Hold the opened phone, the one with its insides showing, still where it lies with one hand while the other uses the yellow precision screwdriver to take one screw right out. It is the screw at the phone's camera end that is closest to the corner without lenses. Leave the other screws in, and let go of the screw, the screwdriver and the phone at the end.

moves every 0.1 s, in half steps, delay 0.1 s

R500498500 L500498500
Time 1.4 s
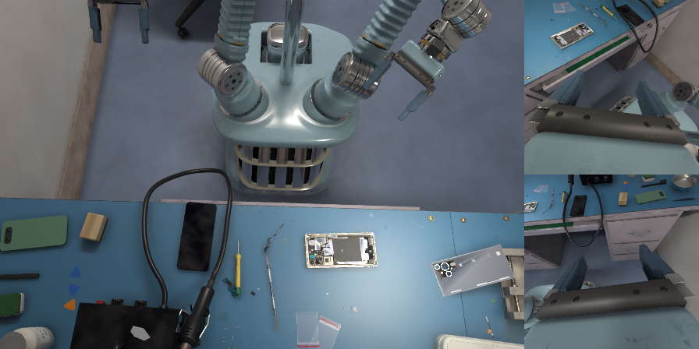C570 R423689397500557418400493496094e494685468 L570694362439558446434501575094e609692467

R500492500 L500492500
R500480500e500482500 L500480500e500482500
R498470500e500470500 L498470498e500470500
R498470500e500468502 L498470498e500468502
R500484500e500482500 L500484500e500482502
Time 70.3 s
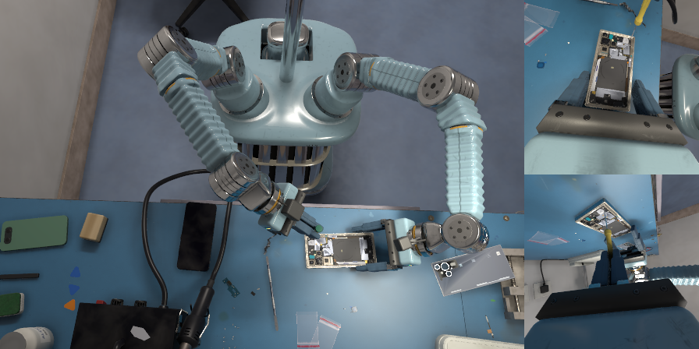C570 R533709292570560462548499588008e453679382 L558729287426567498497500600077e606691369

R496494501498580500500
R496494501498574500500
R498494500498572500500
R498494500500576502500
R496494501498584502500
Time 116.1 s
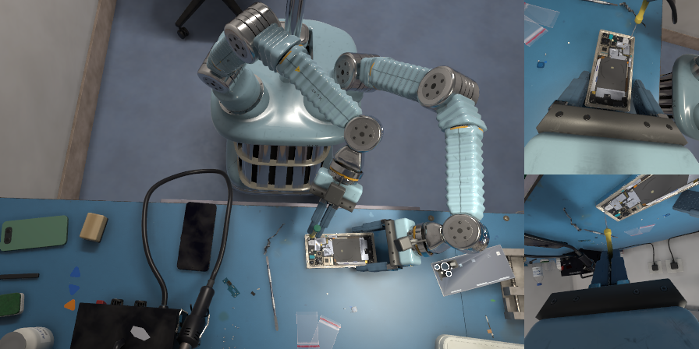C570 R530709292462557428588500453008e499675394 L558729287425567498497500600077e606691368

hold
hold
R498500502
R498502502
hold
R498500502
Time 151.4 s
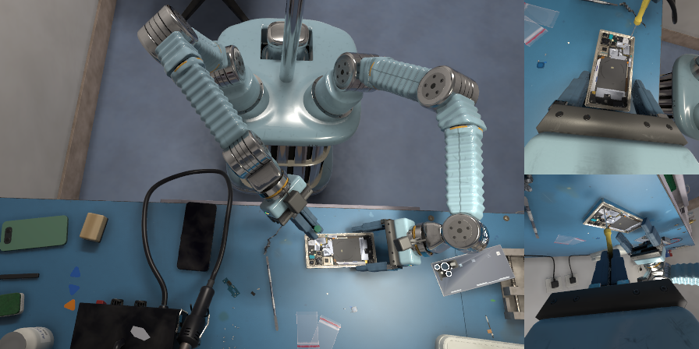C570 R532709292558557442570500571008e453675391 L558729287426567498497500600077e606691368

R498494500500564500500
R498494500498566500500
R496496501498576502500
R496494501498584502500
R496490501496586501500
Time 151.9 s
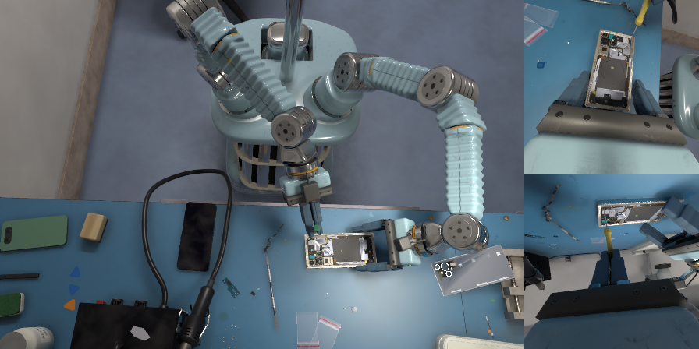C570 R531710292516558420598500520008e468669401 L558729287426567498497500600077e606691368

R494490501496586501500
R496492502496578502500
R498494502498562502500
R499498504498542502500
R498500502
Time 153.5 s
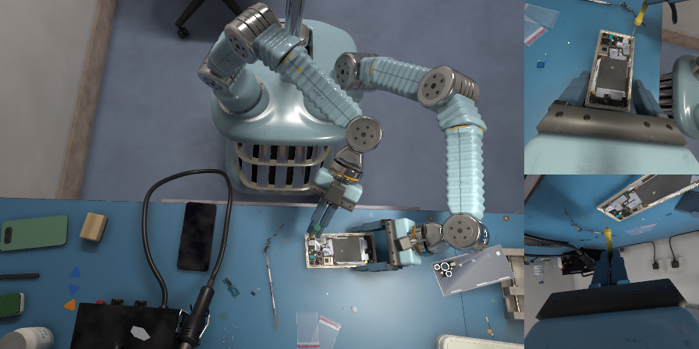C570 R531710292461555426589501454008e498675394 L558729287425567498497500600077e606691368

R498504500500486500500
R496504501502478500500
R496504501502472500500
R498504500502468500500
R498504500502466500500
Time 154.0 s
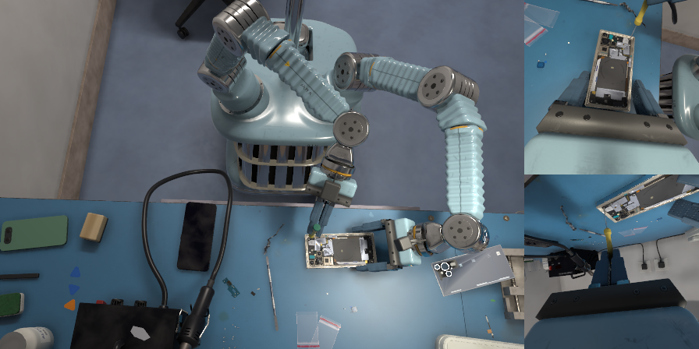C570 R531710292474555420595500469008e492672396 L558729287425567498497500600077e606691368

R498504500502466500500
R498504500502466500500
R498504500502466500500
R498504502502466502500
R500506502502466502500
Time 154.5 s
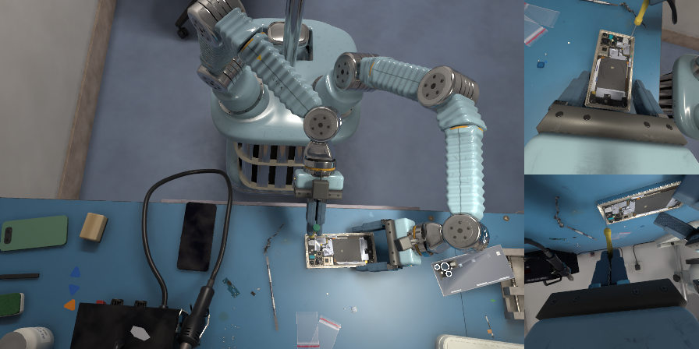C570 R531710292499555416600500498008e479669400 L558729287425567498497500600077e606691368

R500506500502466502500
R498506500504466501500
R498506502502466502500
R498506502502466502500
R500506502502466502500
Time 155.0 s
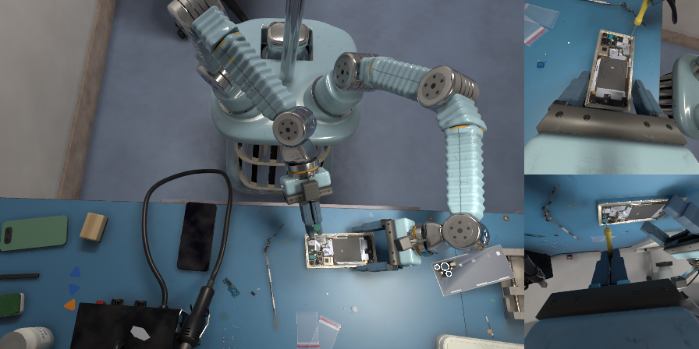C570 R531710292525555421595500530008e467669401 L558729287425567498497500600077e606691368

R500506502502466502500
R500506502502466502500
R500506502502466502500
R500506500502466502500
R500506500502466502500
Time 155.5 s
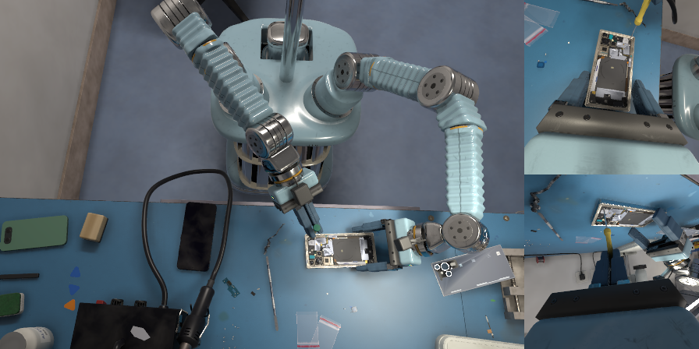C570 R532710292547556432582500557008e459671398 L558729287426567498497500600077e606691368

R500506500502466500500
R500506502500466500500
R500506502500466502500
R500506502500466502500
R500506502500466502500
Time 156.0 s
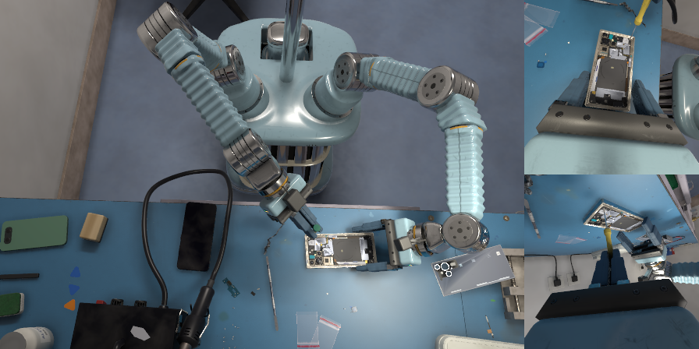C570 R532710292563556446565500576008e453674393 L558729287426567498497500600077e606691368

R500504502500466500500
R500504502500464500500
R500504500500464500500
R500504502500466502500
R500504502500466502500
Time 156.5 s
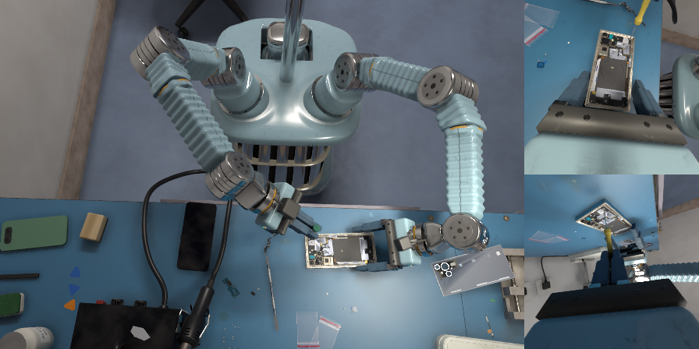C570 R532710293577556468539499592008e448681383 L558729287426567498497500600077e606691368

R500504502500466500500
R500504502500466500500
R502504502500466500500
R502504502498466500500
R502504502498466500500
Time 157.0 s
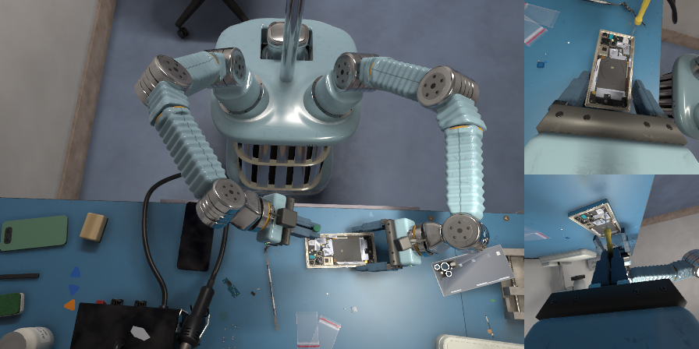C570 R532710293583556491511499599008e449689371 L558729287426567498497500600077e606691368

R502504502500472500500
R502504502500480500500
R500504502500488500500
hold
hold
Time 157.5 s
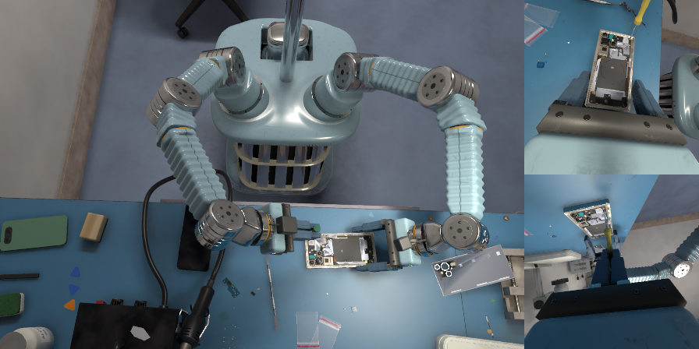C570 R532710293583556507493499600008e454696362 L558729287426567498497500600077e606691368

hold
R500498502
R500492502500502500500
R500490502498516500500
R500490500498534500500
R498492500500556500500
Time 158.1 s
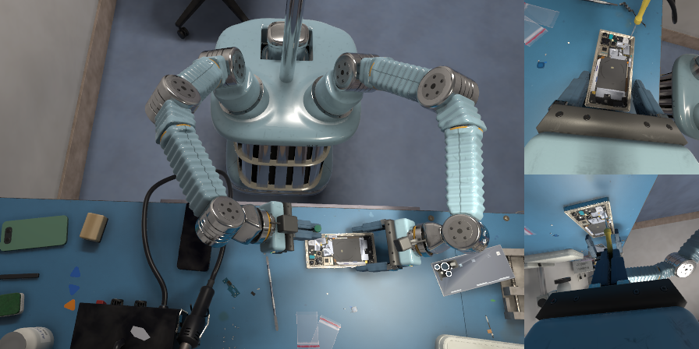C570 R533709293583556501500499600008e454695363 L558729287426567498497500600077e606691368

R498496500500570500500
R496498501498582502500
R496498499498588502500
R494496499498586502500
R494496501498576500500
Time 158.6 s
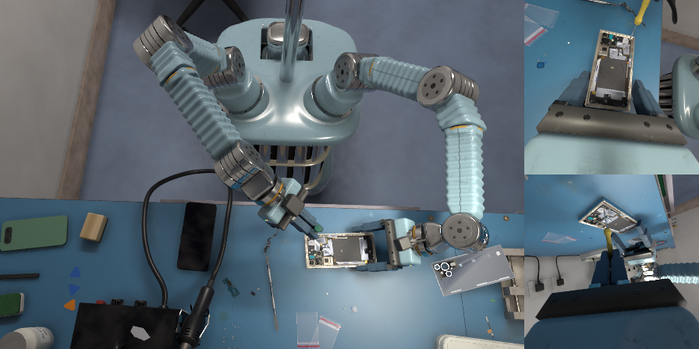C570 R532709292566557450561500580008e450677387 L558729287426567498497500600077e606691368

R496494502498566500500
R498494502500564500500
R498494500500568502500
R496494499498576502500
R496492499496582502500
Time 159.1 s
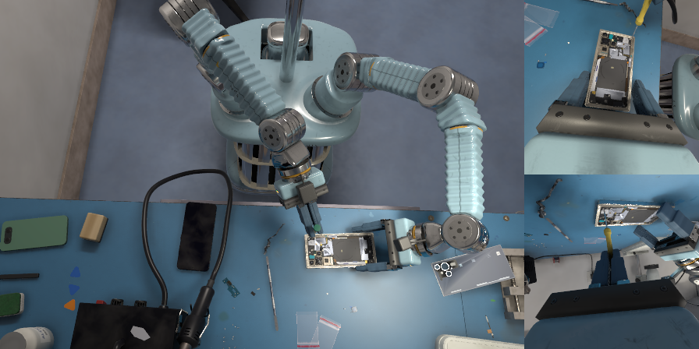C570 R531709292522557421596500526008e469669401 L558729287426567498497500600077e606691368

R494490501496586502500
R496492501496586502500
R496494502496578501500
R499494504498562500500
R499496504498542502500
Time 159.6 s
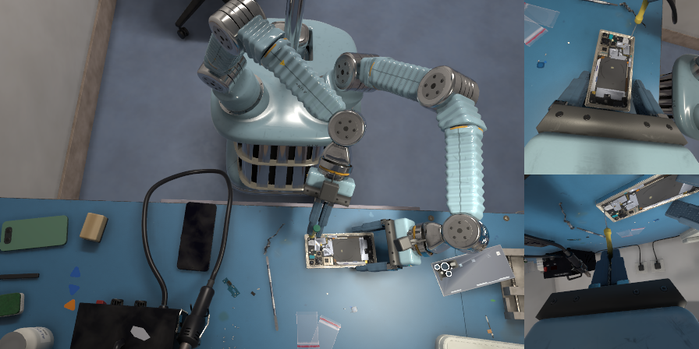C570 R531709292471556422594500465008e490671397 L558729287426567498497500600077e606691368

R498500502498520502500
R498502502
R496500502
hold
hold
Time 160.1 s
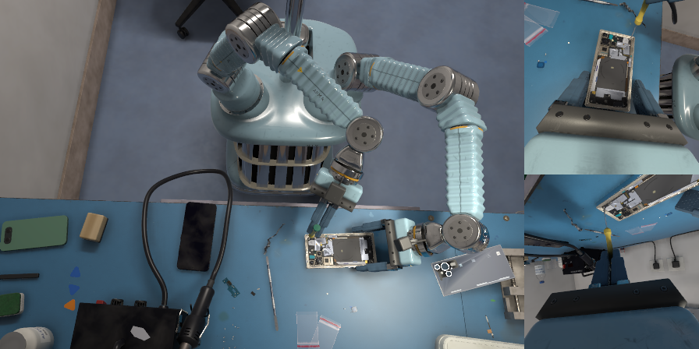C570 R530709292461555427588501453008e499675394 L558729287425567498497500600077e606691368

hold
R500498502
R498500502
R498500502
R498502502
hold
R498504500
R498504500502494500500
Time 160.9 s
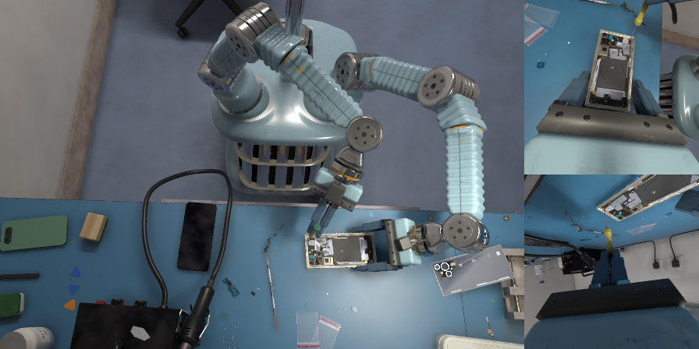C570 R531710292461555426588500453008e499675394 L558729287425567498497500600077e606691368

R496504501502486500500
R496504501500476500500
R496504501502470500500
R498504502502466500500
R498504502502466502500
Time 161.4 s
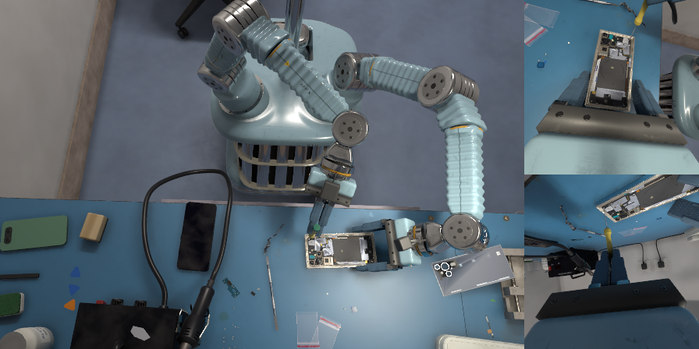C570 R531710292474555420595500469008e492672397 L558729287425567498497500600077e606691368

R498504502502466502500
R498504500504466501500
R498504500502466500500
R498504502502466500500
R498506502502468502500
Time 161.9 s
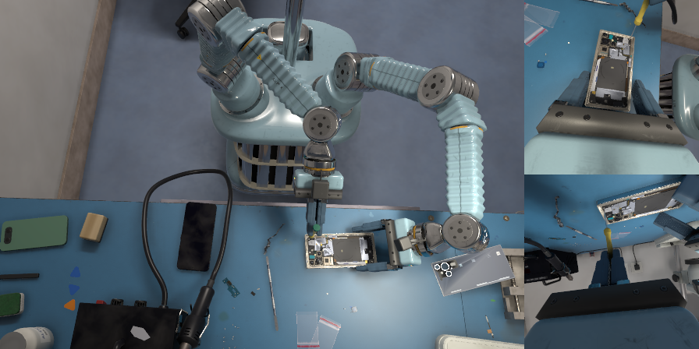C570 R531710292499555416600500499008e479669400 L558729287425567498497500600077e606691368

R500506502502466502500
R500506502502466502500
R498506500504466501500
R498506500502466502500
R498506502502466502500
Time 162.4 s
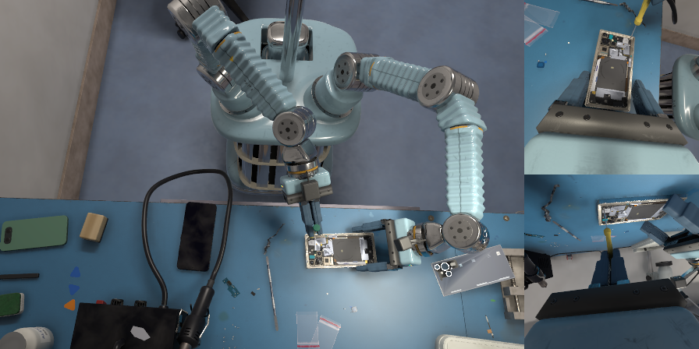C570 R531710292526555421595500531008e467669402 L558729287425567498497500600077e606691368

R498506502502466502500
R500506502502466502500
R500506502502466502500
R500506500500468502500
R500506500500466502500
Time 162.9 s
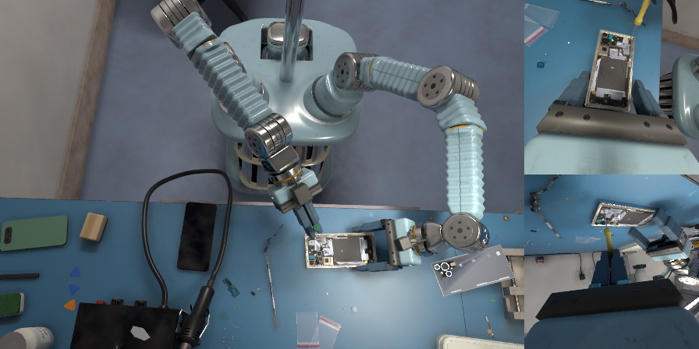C570 R532710292546555430584500555008e460670400 L558729287425567498497500600077e606691368

R500506500500466502500
R500506500500466502500
R500506500500466502500
R500506502500466502500
R500504502500466502500
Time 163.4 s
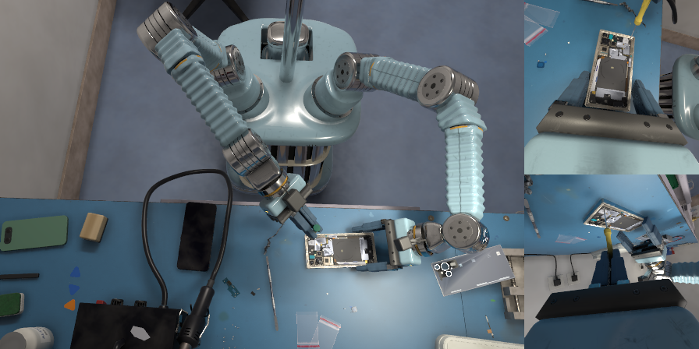C570 R532710292564555446565500576008e453674393 L558729287426567498497500600077e606691368

R500504502500466502500
R500504500500464500500
R500504502500464500500
R500504502500466500500
R500504502500466502500
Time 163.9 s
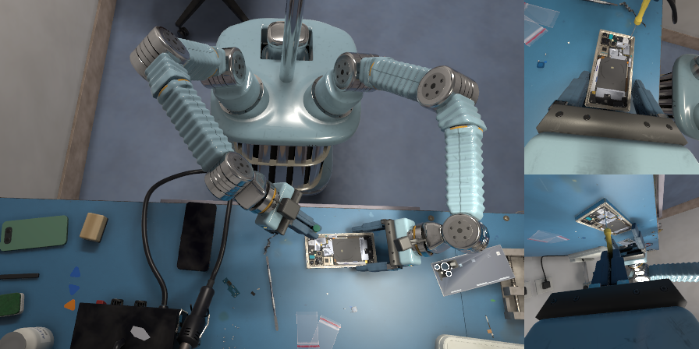C570 R532710293578555470537499593008e448682381 L558729287426567498497500600077e606691368

R500504502500466500500
R500504502500466500500
R502504502500466500500
R502504502498466502500
R502504502498466500500
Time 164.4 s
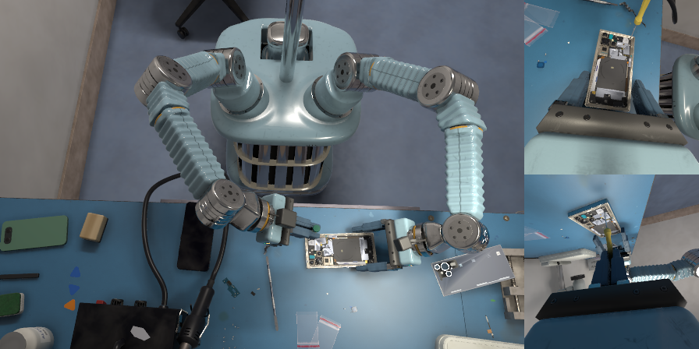C570 R532710293583555492511499599008e449689371 L558729287426567498497500600077e606691368

R500504502500472500500
R500504502500480500500
hold
R500504502498496500500
hold
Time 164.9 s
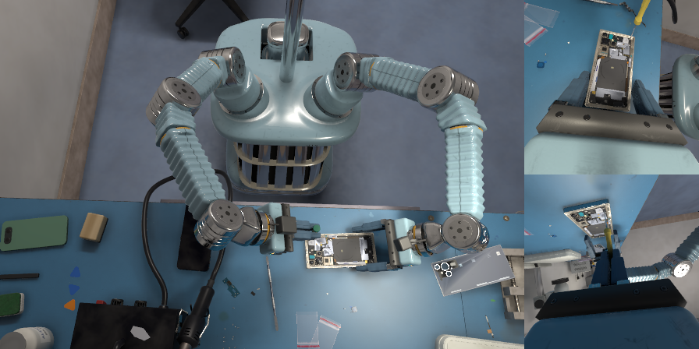C570 R532710293583555506493499600008e454696362 L558729287426567498497500600077e606691368

hold
R502498500
R502492500500502502500
R500490502500516500500
R498490502500532500500
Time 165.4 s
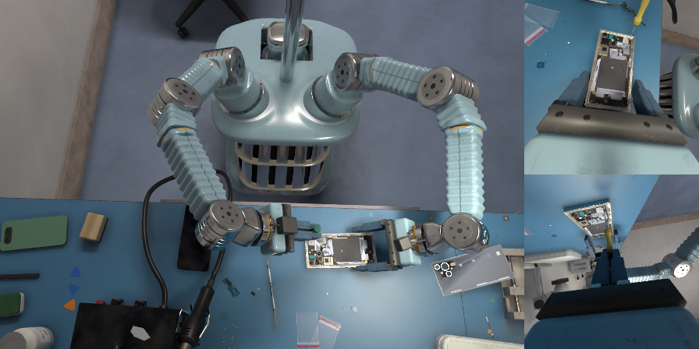C570 R533709293583556503497499600008e453695363 L558729287426567498497500600077e606691368

R498492502498554500500
R498496498498570502500
R496498501498582502500
R496498499500586502500
R494496501498586500500
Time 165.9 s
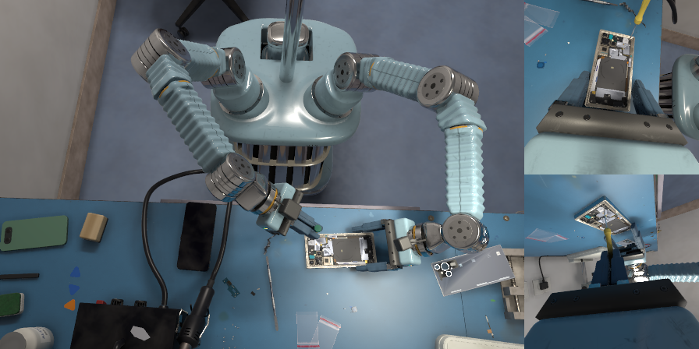C570 R532709292570557456554500584008e450678387 L558729287426567498497500600077e606691368

R496494501498576500500
R496494501498566500500
R496494501500562500500
R496494501498564500500
R496494501498574502500
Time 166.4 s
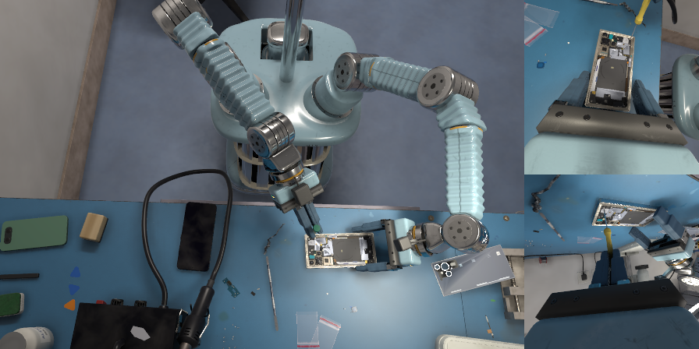C570 R531709292534556425592499540008e464669401 L558729287426567498497500600077e606691368

R496494499498582502500
R496490501496586502500
R496492501496586502500
R498492502496580502500
R498494502496564502500
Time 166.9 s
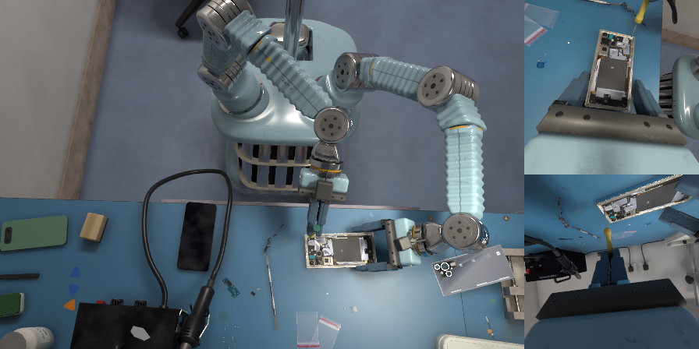C570 R530709292481556419598501478008e484670399 L558729287426567498497500600077e606691368

R499496504498544500500
R497500504498522500500
R496502502
hold
R500500502
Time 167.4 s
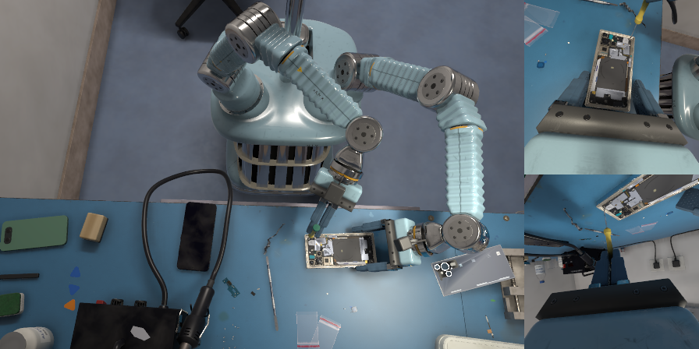C570 R530709292461555426588501453008e498675394 L558729287425567498497500600077e606691368

R500498502
hold
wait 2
R500494502
hold
R498498502
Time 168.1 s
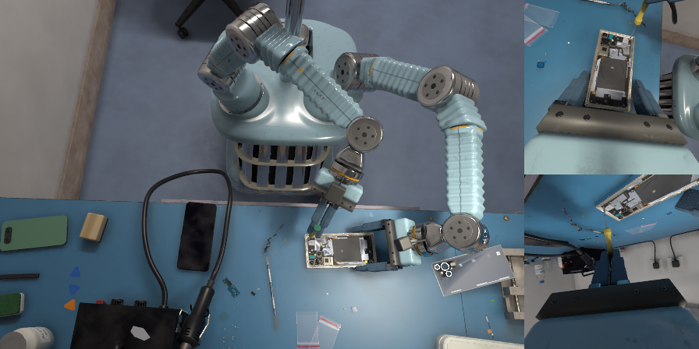C570 R531709292461555426588501453008e499675394 L558729287425567498497500600077e606691368

hold
R498500500
R498500502
hold
R498504502
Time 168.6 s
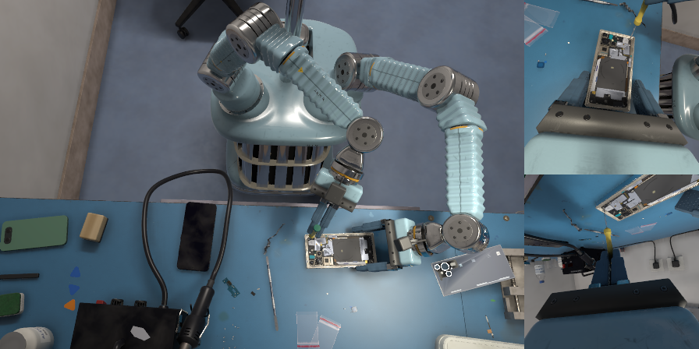C570 R531710292461554426588500453008e499675394 L558729287425567498497500600077e606691368

R498506502
hold
R498506500
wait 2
R498506500502494500500
R496506501502486500500
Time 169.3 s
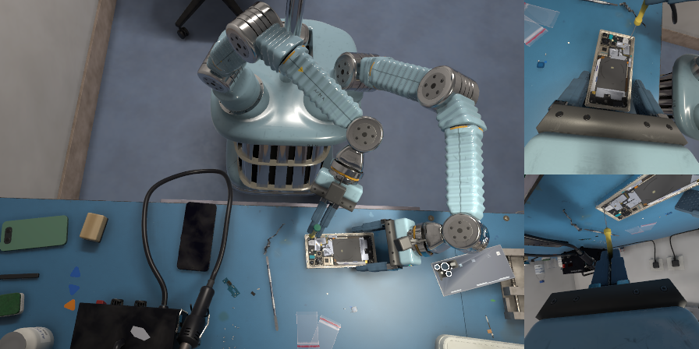C570 R531710292460554426588500453008e499675394 L558729287426567498497500600077e606691368

R496506501502476500500
R496506501502470500500
R498506500502468500500
R498506500504466499500
R498506500504466501500
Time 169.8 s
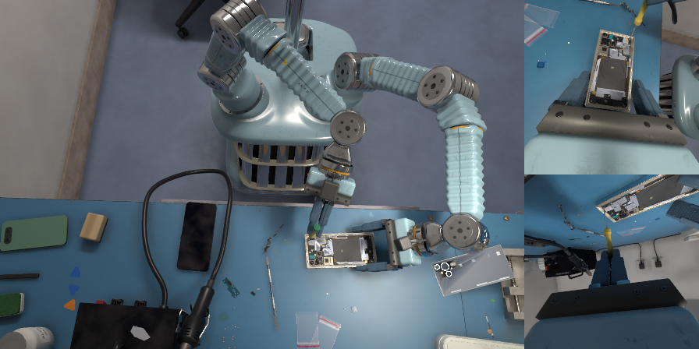C570 R531710292476554419596500472008e490671398 L558729287425567498497500600077e606691368

R498506502502466502500
R498506502502466502500
R498506502502466500500
R498508500504466499500
R500508500504466501500
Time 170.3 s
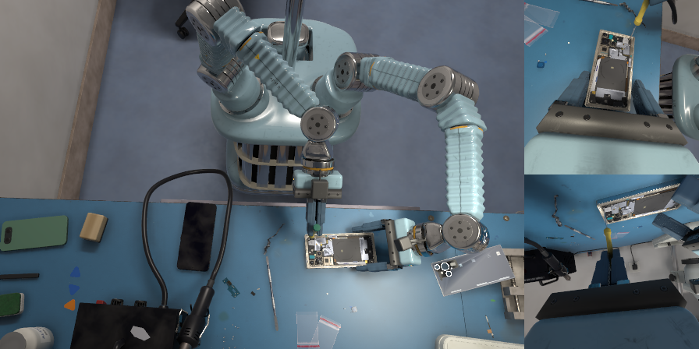C570 R531710292501554416600500501008e477669401 L558729287425567498497500600077e606691368

R500508502502466502500
R500508502502466502500
R500508502502466502500
R500508502504466501500
R500508502502466502500
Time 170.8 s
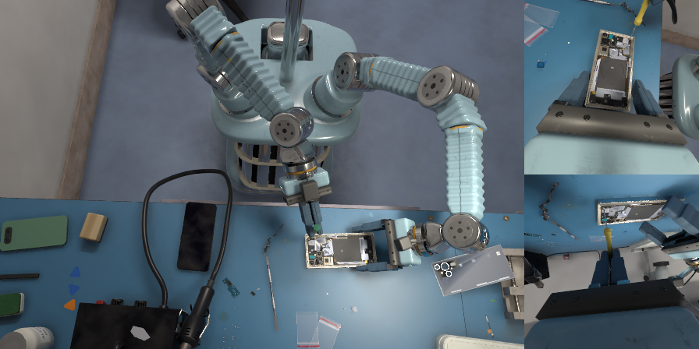C570 R531710292526555420595500531008e467669402 L558729287425567498497500600077e606691368

R500508502502468502500
R500508502502474502500
R498506502502480502500
hold
hold
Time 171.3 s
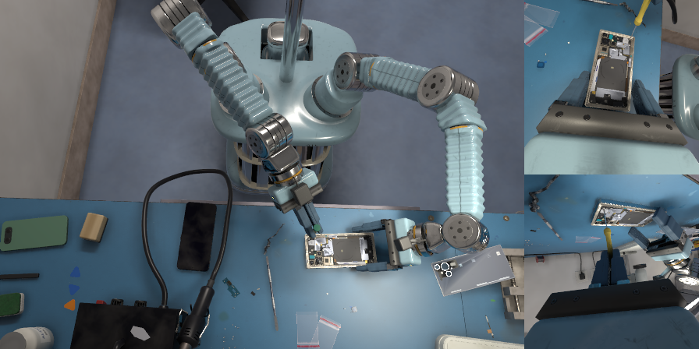C570 R532710292545555430584500554008e459670399 L558729287426567498497500600077e606691368

hold
R498508500502492502500
R500508500502484502500
R500508500502476502500
R500508500502472502500
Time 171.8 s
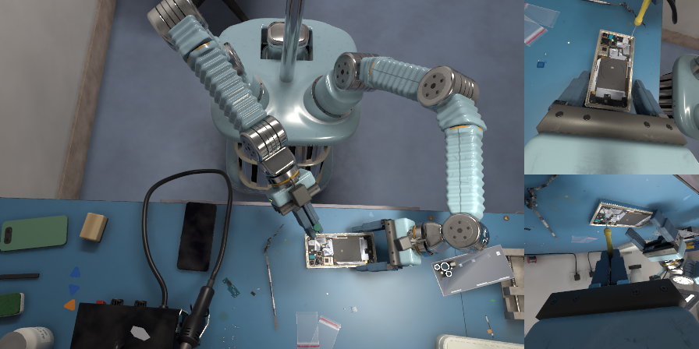C570 R532710292550555433580500560008e457672397 L558729287426567498497500600077e606691368

R500508500500468502500
R500508502500466502500
R500508502500466502500
R500508500502466502500
R500506500500466502500
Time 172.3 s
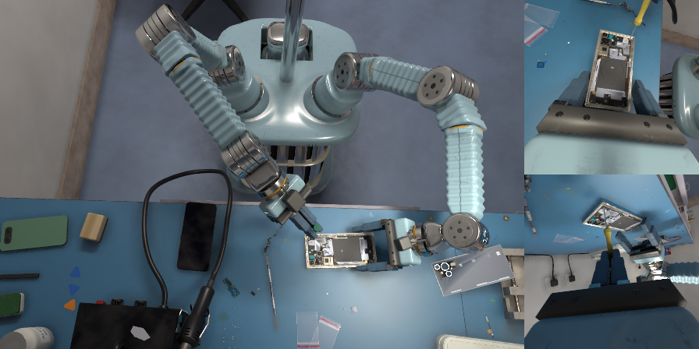C570 R532710292567555450560500580008e450677389 L558729287426567498497500600077e606691368

R500506502500464500500
R500506502500466500500
R500506502500466500500
R500506502500466502500
R500506502500464500500
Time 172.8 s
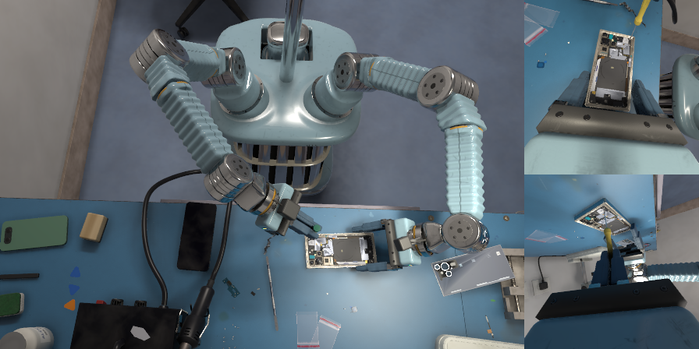C570 R532710293578555469537499593008e448682381 L558729287426567498497500600077e606691368

R502506502500466500500
R502506502500466500500
R502506502498466502500
R502506502498466502500
R502506502500472500500
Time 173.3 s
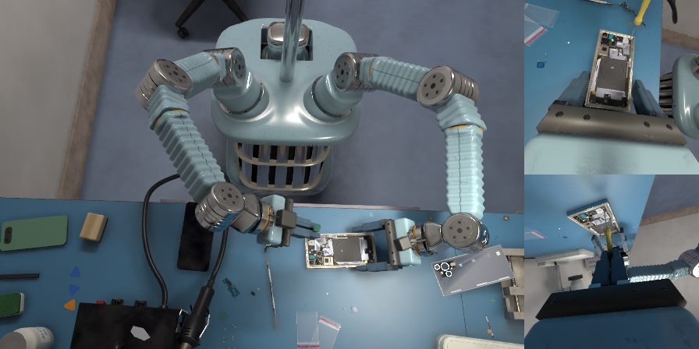C570 R532710293583555494508499600008e450691368 L558729287426567498497500600077e606691368

R500506502500480500500
hold
hold
R502506502500498500500
hold
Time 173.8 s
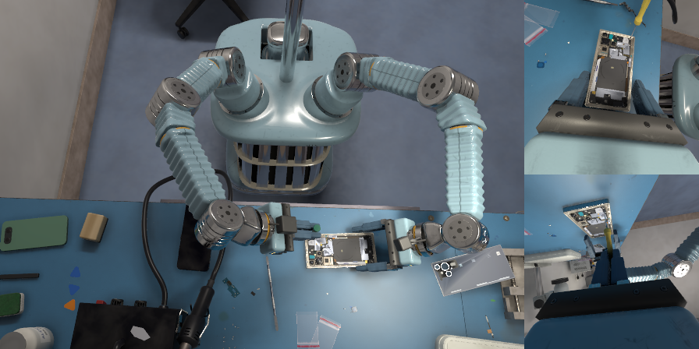C570 R532710293583555506493499600008e454696362 L558729287426567498497500600077e606691368

hold
R502502502
R500500502
R500496502
R500492502
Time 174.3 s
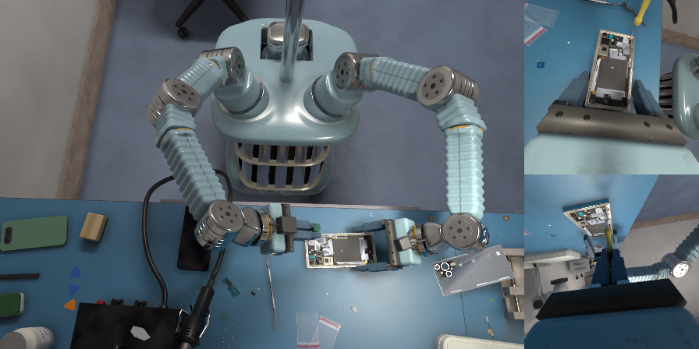C570 R532710293583555507493499600008e454697361 L558729287426567498497500600077e606691368

R500490502
R500488502
R500488502
R500486502
R498488502
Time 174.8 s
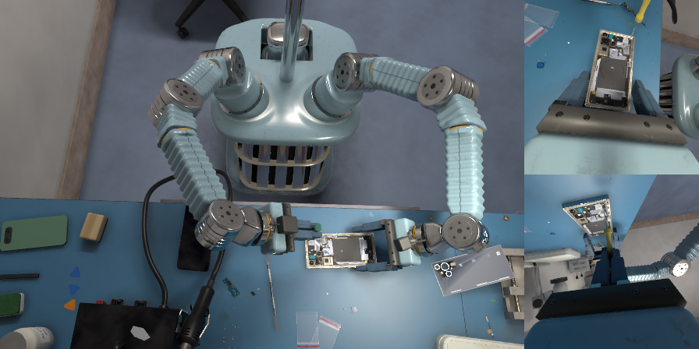C570 R533708293583555507493499600008e455696361 L558729287426567498497500600077e606691368

R498492502
hold
hold
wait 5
R500504502500516500500
R500510502500534500500
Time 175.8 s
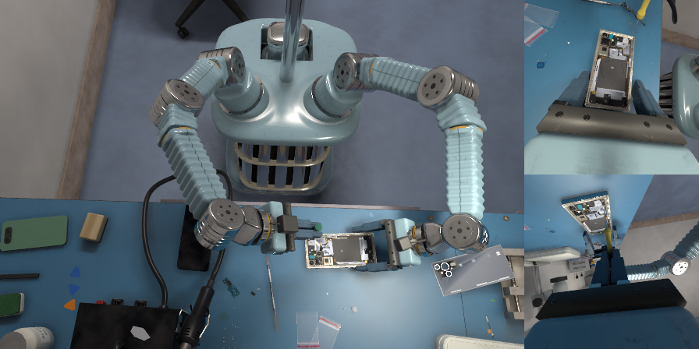C570 R533707293583555507493499600008e456696361 L558729287426567498497500600077e606691368

R496506501498556502500
R496502499498572502500
R496498499498582502500
R496498499498586502500
R496496501498586500500
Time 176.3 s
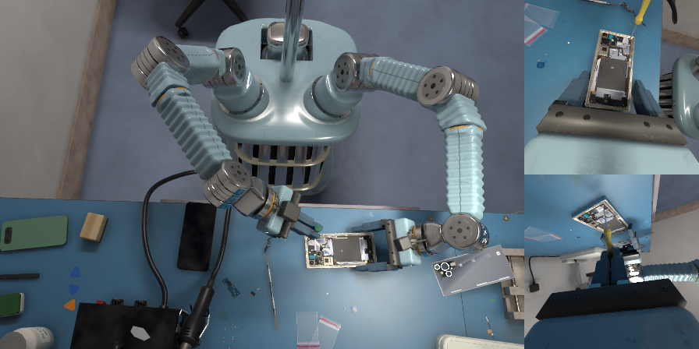C570 R533709292576556467540499592008e449681381 L558729287426567498497500600077e606691369

R496494501498576500500
R496492502498568500500
R496494501498564500500
R496494502498564500500
R496494501498572500500
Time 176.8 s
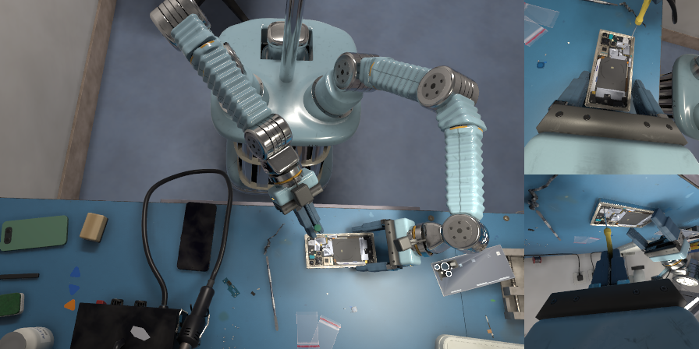C570 R532709292541556428587500549008e461670399 L558729287426567498497500600077e606691368

R496492499498582500500
R496490501496586501500
R494492503496586502500
R496492502496580502500
R498494502498564500500e594532462
